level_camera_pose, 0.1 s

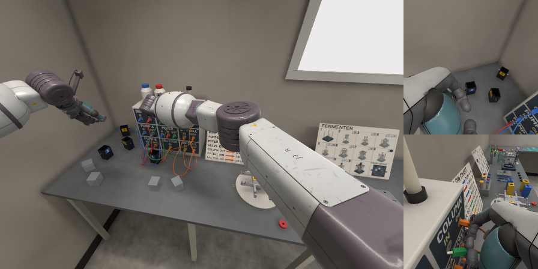R -114 483 738, 1 87 49, 98 10 -20, 0, tips 26 48 134, 35 63 136, 9 56 79. L -471 350 599, 42 81 41, 90 -31 -31, 6, tips 24 -39 133, 26 -77 135, 9 -54 93. Base. Camera 1537, 0 58 82, 100 0 0
R472621435501587549598510480000t500500500i500500500m500500500 L382588400542581541590469469006t500500500i500500500m500500500 B500500500

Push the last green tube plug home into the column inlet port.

Rt499512494i495491493
